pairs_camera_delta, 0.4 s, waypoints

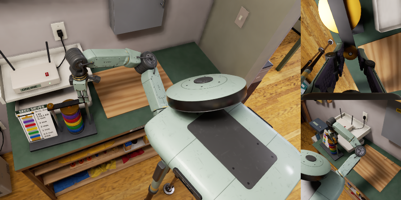R -320 -18 1081, -11 59 80, -9 -81 58, 27. Base. Camera 1975, 11 -59 -80

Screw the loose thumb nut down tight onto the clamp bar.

position x=+0 y=+1 z=-1 rotation rx=-5.5 ry=+30.4 rz=+41.3 grip=-9 | base forward=+0 left=+0 turn_left=+0.0
